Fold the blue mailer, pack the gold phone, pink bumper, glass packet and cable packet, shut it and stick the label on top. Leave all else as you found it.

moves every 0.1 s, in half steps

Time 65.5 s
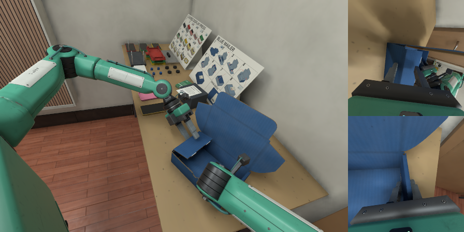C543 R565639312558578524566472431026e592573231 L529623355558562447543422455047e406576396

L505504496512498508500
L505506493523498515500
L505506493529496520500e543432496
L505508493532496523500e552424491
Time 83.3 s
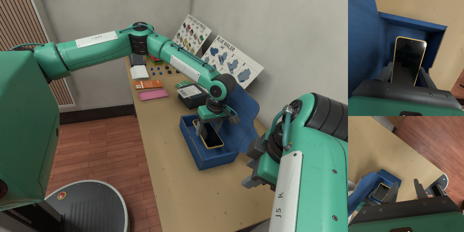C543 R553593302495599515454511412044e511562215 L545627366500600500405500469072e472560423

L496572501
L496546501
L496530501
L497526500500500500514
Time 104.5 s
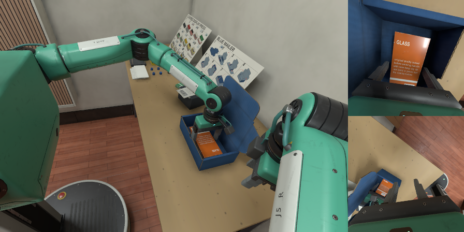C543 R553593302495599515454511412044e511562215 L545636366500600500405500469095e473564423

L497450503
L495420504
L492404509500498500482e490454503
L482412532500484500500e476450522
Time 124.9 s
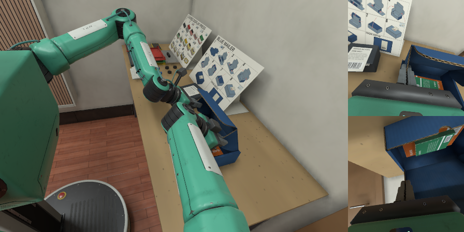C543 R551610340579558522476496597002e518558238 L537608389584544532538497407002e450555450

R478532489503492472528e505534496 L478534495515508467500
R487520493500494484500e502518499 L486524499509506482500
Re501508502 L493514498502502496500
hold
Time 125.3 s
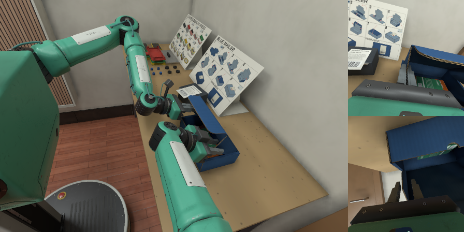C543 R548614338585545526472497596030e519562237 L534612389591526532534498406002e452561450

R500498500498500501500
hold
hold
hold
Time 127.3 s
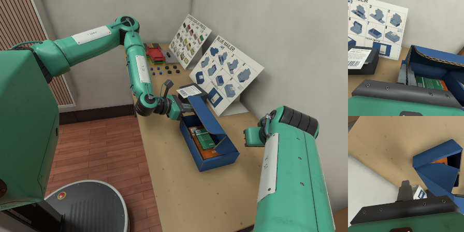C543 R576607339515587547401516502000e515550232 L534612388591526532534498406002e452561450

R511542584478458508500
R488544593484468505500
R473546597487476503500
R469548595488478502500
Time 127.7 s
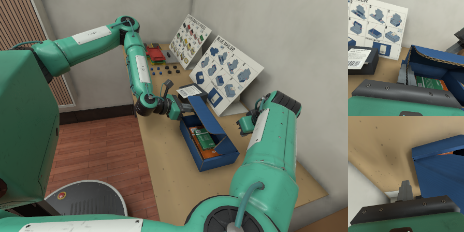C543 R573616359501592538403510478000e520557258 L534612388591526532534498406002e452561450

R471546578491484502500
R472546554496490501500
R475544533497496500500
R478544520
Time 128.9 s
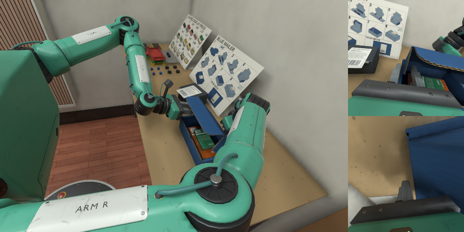C543 R566631371496594534405507471000e520564273 L532613388591528532533498406030e451561450

R499518498 L453492487503502495500e498496501
L442490483503504495500e495498504
L441480484510508502516e488484507
L446468487520518515500e470454514
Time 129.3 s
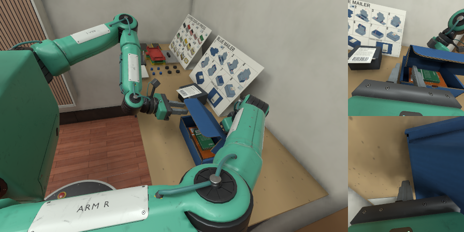C543 R566632371496594534405507471000e520565273 L521610385592526529529503404044e450559451

L455452493529528526500e446422523
L459442497536534535500
L462436497538536541500
L466436496538536541500
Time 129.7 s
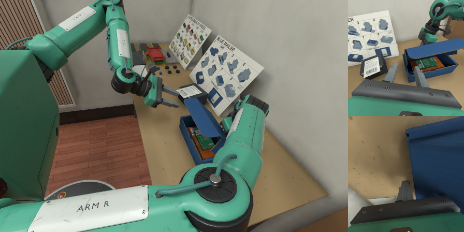C543 R566633371496594534405507471000e520565274 L513598385588544516501531405046e436541456

L475444492538536541500e430402493
L490450485538538541500e449406472
L510462471540538540500
L534474457540538540500
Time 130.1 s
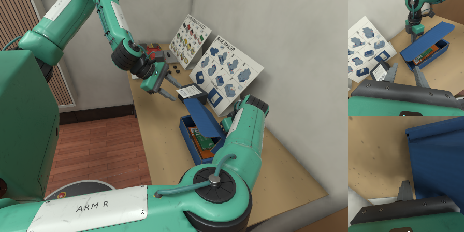C543 R566633371496594534405507471000e520566273 L512589381576565509465552422046e425522451

L557486443540540540500
L570492438540540537500
L574496435540540537500
L572498436540540537500
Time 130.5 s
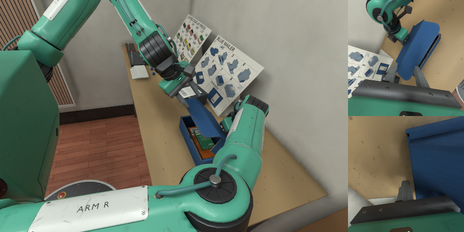C543 R566633371496594534405507471000e520565274 L527588369558581511432555452046e438512433

L561498445534534532500
L543498460523524522500
L522498477512514511500e532506464
L507496492505508503500
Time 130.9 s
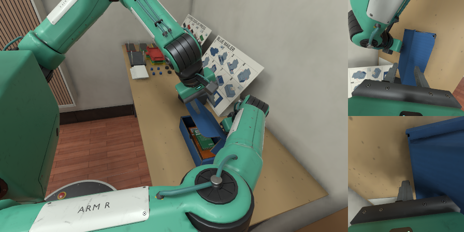C543 R567633371496594534405507471000e520565274 L536588361547587516418550471046e450513420

hold
L497498500
hold
L500508500
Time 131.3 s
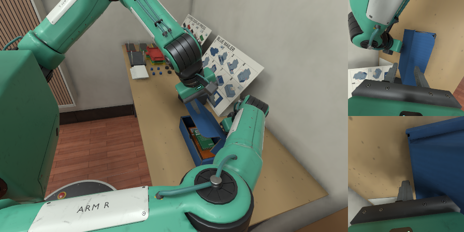C543 R566633371497594534405507471000e520565273 L536588361548587516418550473046e451513419

L500526503
L496540501
L485546497
L483546495
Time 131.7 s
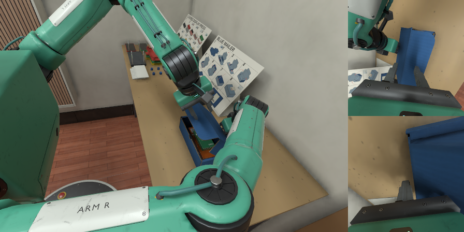C543 R566633371497594534405507471000e520565273 L534596361548586516418550472046e453515419

L487548497e515516496
R497496500 L497550500e518518493
R493498498 L507550502500502500500e523524494
L514546504498502504500
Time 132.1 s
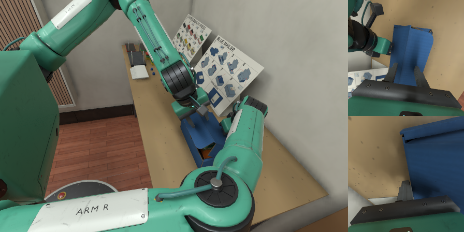C543 R566633371498594535405508471000e520565272 L534606361547587515418550473047e456518419

L517540505496500511500
L519532508494500521500
L521526506490500532500
L514522504491500528500
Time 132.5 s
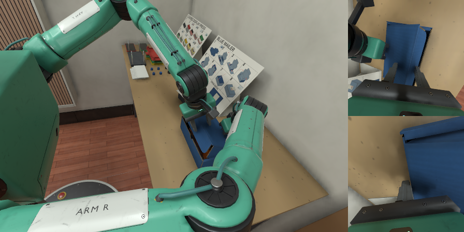C543 R566633371497594535405508471000e520565272 L538612362531595510410533471047e461527420

L504526502
L494526499500500497500
R496498498 L489528496502500490500e502500493
L483528495502500493497
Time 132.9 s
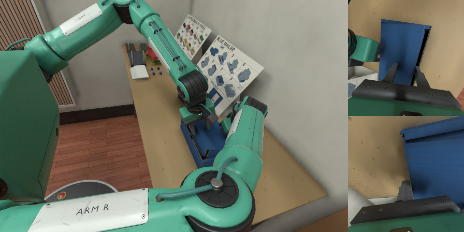C543 R566633371497594535405508471000e520565272 L537618362532594510410534471049e462529420

L479526494
L475522492500498503517
L474524493
L479528494498500504500
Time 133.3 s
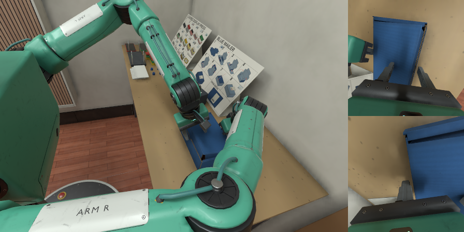C543 R566633371497594535405508471000e520565272 L533623361532594511411534471066e462529419

L486532496
L493532498
L494526499e512514493
L496518498
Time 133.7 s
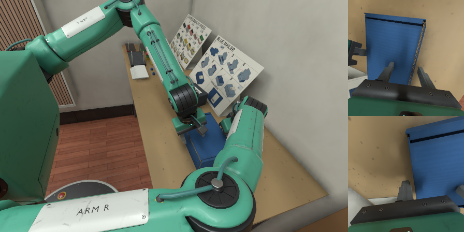C543 R566633371497594535405508471000e520565272 L532627360532594510411534471067e464532419

hold
hold
hold
hold
R506484495 L497488500
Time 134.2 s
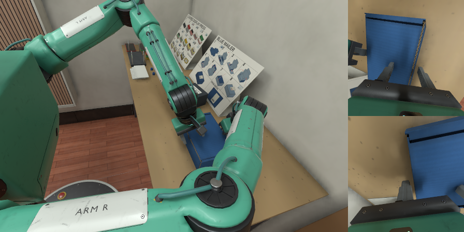C543 R566633371497594535405508471000e520565272 L532627360533594511411535471067e464531418

R514466489 L494462502498500504469
R517444476496496501500 L484434518500500497500
R509430464490490500524 L462422536504500489500e447450536
R501418448483484501500 L443430559506500482500e428442548
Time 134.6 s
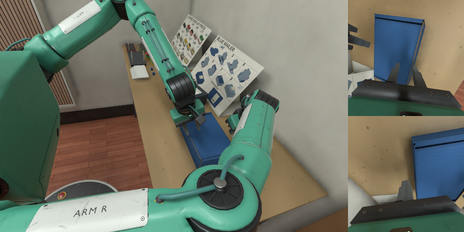C543 R569624366496595532406507468004e520561271 L529617364535593511412537471036e457525423

R496420431480478501500 L430450572508500478500
R492438414479464496500 L429462581508500475500
R485460399482452491500 L434470584508498475500e418504587
R479474388483446488500 L448482594510492474500e427528590
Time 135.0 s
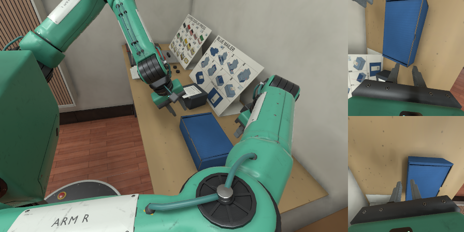C543 R568611349493598517416504445024e519552262 L515608380551585516420553473036e439518438

R476480385483444488500 L461494604513484474500e439554590
R476482388483444488500 L474504611513480474500e447572587
R475486394484448490500 L483510612511480476500e448596588
R482488417487460490500 L487514614512478477500e448596578
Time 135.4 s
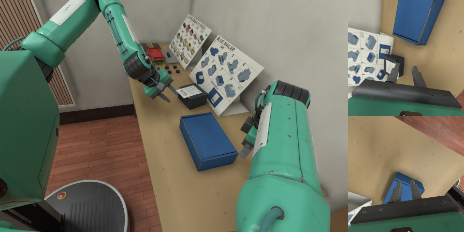C543 R563607326498600504444502417024e517547244 L508608402563572529434569469036e426532457

R486492445491474495500 L489518610513480474500e448590563
R491496474496486498500 L501530587519484466500e475590546
R497498490497496500500 L514544561523490461500e504598530
L522550534523496461500e526594513
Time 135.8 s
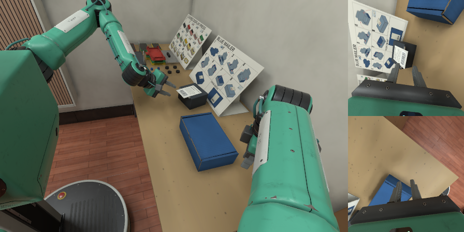C543 R562606319500600500455500411024e515545238 L508615421573553544455585472036e420552468

L522544518521498465500e531586503
L514526504514500479500e523558500
L504508499e510522500
hold
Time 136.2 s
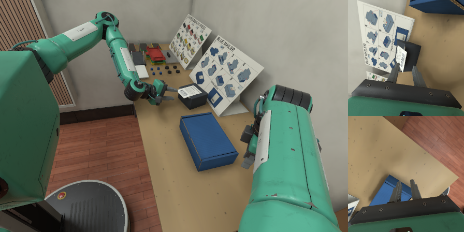C543 R562606319500600500454500411024e515545238 L512621424579536549470593481036e423563468

hold
hold
hold
L509504508503502495500
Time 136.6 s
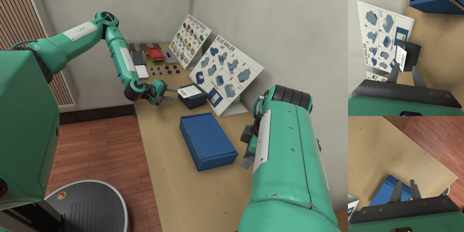C543 R562606319500600500454500411024e515545238 L512621424579536549470593481036e423563468

L520508515505502491500e503528500
L526508520505500493500e500536503
L529502520
L529500517
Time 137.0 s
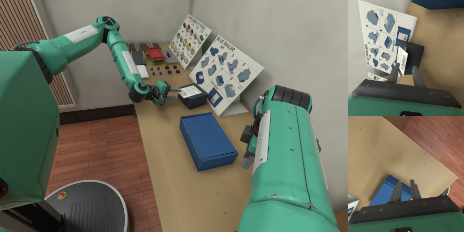C543 R562606319500600500454500411024e515546238 L517623428581531550473595484036e423568469

L526498513
L513498507
hold
hold
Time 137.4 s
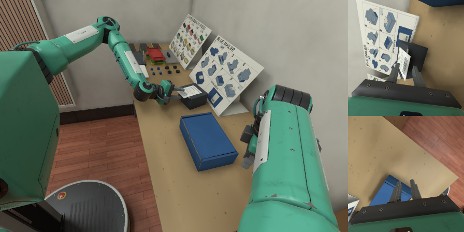C543 R562606319500600500454500411024e515545238 L521623430581531550473595484036e423568469

L499498498502500499464
hold
hold
hold
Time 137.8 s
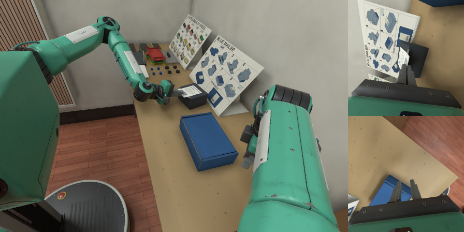C543 R562606319500600500454500411024e515545238 L521622430581530550474595485002e424568469

hold
hold
L496506498
L489502493
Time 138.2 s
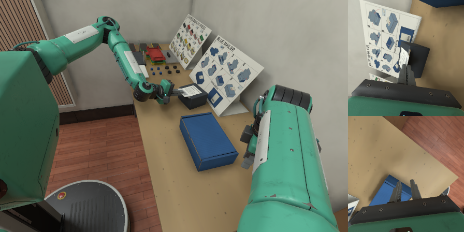C543 R562606319500600500454500411024e515545238 L521622430582529550475596485001e424568469

L480496488
L472488481
L469476481
L475458485e488478504
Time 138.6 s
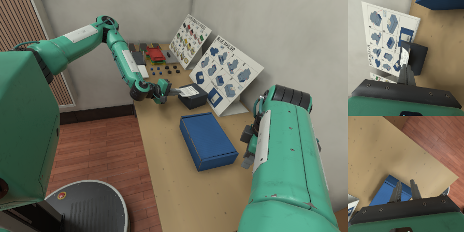C543 R562606319500600500454500411024e515545238 L517619427581530550474595485000e422567469

L475446485e485474504
L476442486e484472505
L479450486e488478502
L488470492e493486503
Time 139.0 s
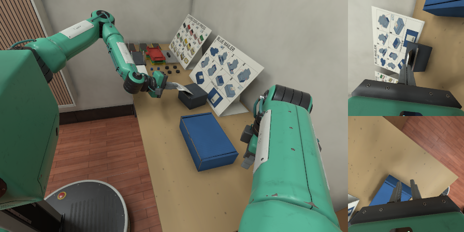C543 R562606319500600500454500411024e515545238 L512609425581531550474595484000e419562470

L495488497500500500500e497496503
Le503498497
hold
hold
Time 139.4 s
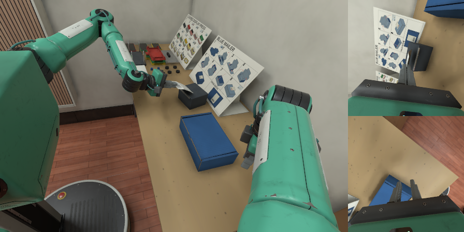C543 R562606319500600500454500411024e515546238 L511608424581531550473595484000e418561470

hold
hold
hold
L499496498
